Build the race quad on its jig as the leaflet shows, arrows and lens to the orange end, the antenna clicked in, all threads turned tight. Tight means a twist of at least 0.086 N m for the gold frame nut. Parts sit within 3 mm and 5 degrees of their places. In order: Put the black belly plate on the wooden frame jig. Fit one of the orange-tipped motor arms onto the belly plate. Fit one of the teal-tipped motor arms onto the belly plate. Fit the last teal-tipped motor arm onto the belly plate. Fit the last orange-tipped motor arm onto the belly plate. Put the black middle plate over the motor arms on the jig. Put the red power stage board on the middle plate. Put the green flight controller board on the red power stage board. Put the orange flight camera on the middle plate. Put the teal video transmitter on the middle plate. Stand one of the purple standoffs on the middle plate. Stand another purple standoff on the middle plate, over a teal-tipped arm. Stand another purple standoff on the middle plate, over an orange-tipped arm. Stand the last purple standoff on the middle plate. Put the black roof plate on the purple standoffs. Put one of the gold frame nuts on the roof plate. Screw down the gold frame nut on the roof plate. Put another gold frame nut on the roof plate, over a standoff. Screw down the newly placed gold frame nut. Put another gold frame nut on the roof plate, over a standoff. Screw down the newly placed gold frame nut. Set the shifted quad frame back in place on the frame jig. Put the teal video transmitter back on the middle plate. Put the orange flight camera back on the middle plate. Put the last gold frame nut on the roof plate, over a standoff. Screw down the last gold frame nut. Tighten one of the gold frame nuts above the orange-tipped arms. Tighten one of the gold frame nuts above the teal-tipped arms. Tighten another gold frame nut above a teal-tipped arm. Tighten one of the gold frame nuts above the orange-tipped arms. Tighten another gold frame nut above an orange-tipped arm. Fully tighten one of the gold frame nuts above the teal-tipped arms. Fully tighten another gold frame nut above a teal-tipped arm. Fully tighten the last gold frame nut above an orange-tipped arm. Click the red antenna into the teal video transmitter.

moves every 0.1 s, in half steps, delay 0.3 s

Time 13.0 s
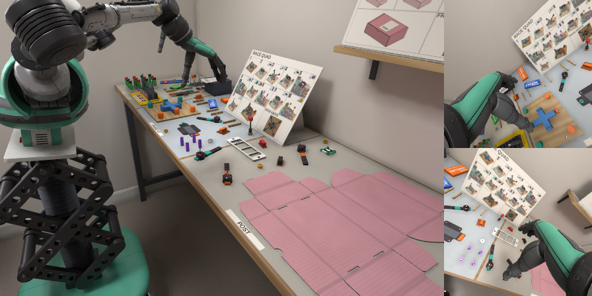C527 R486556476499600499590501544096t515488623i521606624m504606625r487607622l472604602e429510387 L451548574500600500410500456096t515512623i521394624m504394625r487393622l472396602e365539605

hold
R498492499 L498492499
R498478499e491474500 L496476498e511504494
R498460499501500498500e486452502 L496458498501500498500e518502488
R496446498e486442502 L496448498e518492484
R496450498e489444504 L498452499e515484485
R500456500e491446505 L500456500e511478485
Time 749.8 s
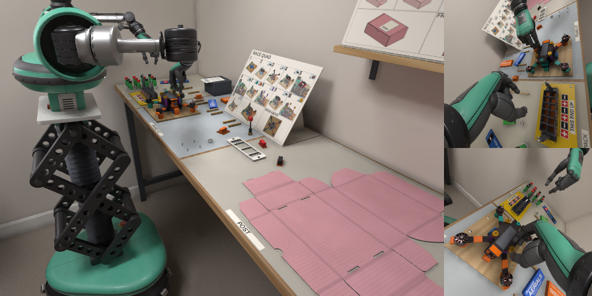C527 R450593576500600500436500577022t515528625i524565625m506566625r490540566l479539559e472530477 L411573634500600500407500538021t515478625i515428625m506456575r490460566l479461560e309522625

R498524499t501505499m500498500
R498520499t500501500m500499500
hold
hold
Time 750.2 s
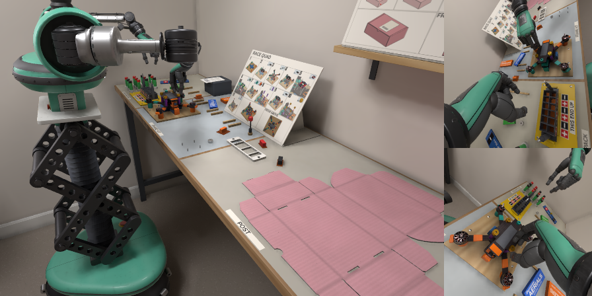C527 R451595576500600500436500577021t515529625i524565625m506565625r490540566l479539559e472530477 L411573634500600500407500538021t515478625i515428625m506456575r490460566l479461560e309522625

Rt500499500
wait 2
R501502498t500505500i500496500m500495500
R501504498
Rt500505500i500496500m500495500
Rt500504500i500496500m500496500
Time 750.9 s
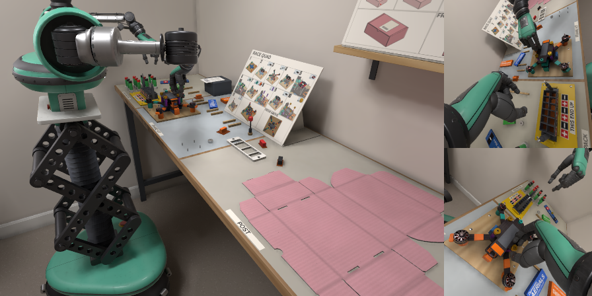C527 R451596576500600500436500577019t515530624i524564625m506564625r490540566l479539559e472532477 L411573634500600500407500538021t515478625i515428625m506456575r490460566l479461560e309522625

Rt500499500i500496500
R500500500500504500500t500504498i499499499m500499499
R500500500500516500500t501512496i499496498m500495497r500500498l500500498e502484496
R500498500500530500500t502518495i499493498m500493497r500500497l501500497
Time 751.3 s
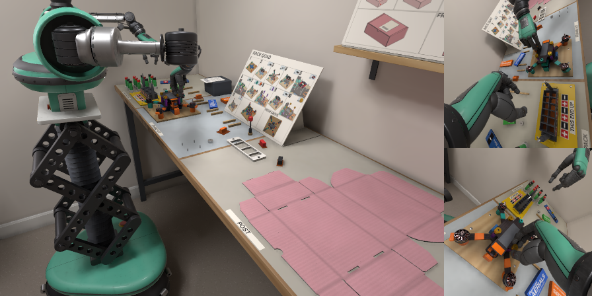C527 R451597576500600500436500577009t515535625i524560625m506558625r490540566l479539559e472532477 L411573634500600500407500538021t515478625i515428625m506456575r490460566l479461560e309522625

R500498500500548500500r500500497
R498498499500560500500t502514496m500495499r500500497l501501497
R496498500500566500500i498493497m500497499r500500497e497448496
R496500500500566500500t503510496i498494498r500500497l500500498e497468501
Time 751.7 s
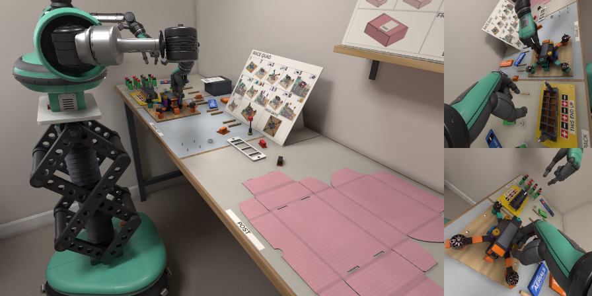C527 R451597576500600500449500586003t514538624i524559625m506554624r490540563l479539557e473529476 L411573634500600500407500538021t515478625i515428625m506456575r490460566l479461560e309522625

R497498501502556501500t504507498i499496499m500499500r500501497l500500498
R497498501502540501500t505505499i499497500m500501501l500500498
R497498501500522500500t503502500i499498500m500503502r500501498l500501498
Rt503502500r500501499l500501499
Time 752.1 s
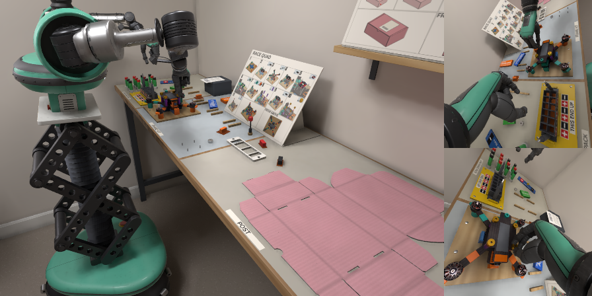C527 R451597575500600499493501600000t512542623i524557625m506550622r490540560l479540554e473520474 L411573634500600500407500538021t515478625i515428625m506456575r490460566l479461560e309522625

Rt502502500i500498499r500501501l500501501
Rr500500502l500500502
R497500501t502502499i500499499
Rt501501500i499499500r500500499l500500499
